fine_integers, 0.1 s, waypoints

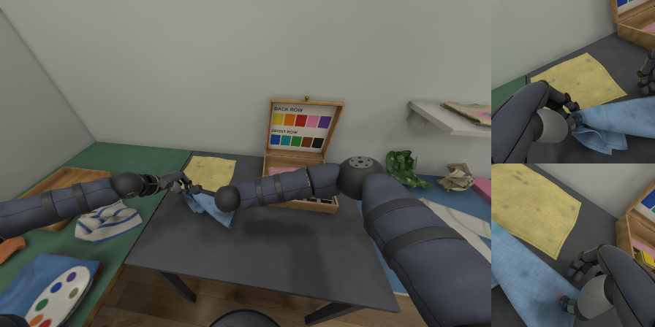R 502 101 816, 2 12 -99, 99 -14 0, 31, tips 15 24 124, 23 71 126, 6 70 125, -10 40 66, -21 39 60. L 514 264 859, 7 -33 -94, -99 11 -11, 0, tips 21 -52 120, 25 -62 128, 5 -40 118, -10 -43 56, -22 -42 51. Base. Head 5 42. Camera 133 7 1371, 74 7 -67, 9 -100 0
50228,10100,81609,-23083,-20048,-1452,3140,1501,2408,12425,2342,7070,12558,630,7026,12520,-984,4019,6588,-2135,3900,5996,51392,26357,85875,19410,-22006,4462,0,2136,-5208,12017,2480,-6212,12762,512,-4046,11818,-1002,-4283,5600,-2176,-4164,5118,0,0,0,879,7314

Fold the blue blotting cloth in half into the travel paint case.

50029,10082,81209,-23019,-20140,-1456,2138,1595,3307,12220,2342,6570,12458,629,6626,12420,-984,4019,6488,-2135,3900,5796,51452,26359,85831,19403,-21998,4461,0,1982,-7345,10730,1904,-3498,11641,458,-4026,11714,-1017,-4311,5580,-2117,-4090,5143,-10,0,10,1049,7313
